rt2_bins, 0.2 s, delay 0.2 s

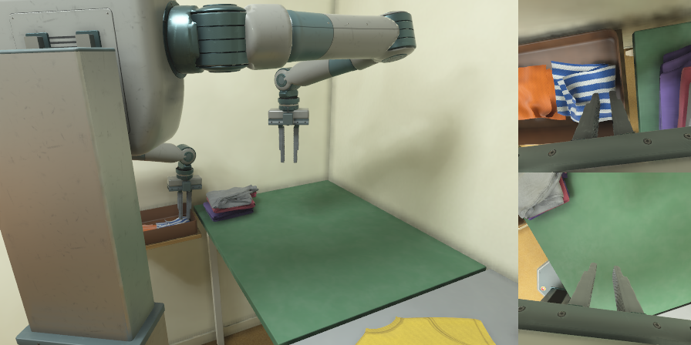R 516 -335 1071, 0 0 -100, 0 -100 0, 31. L 615 99 791, -5 9 -99, 53 -84 -10, 19. Base. Camera -605 -413 1414, 93 15 -33, 15 -99 -3

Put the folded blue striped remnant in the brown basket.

0 128 128 128 128 128 128 194 129 127 140 128 128 128 207 128 128 128
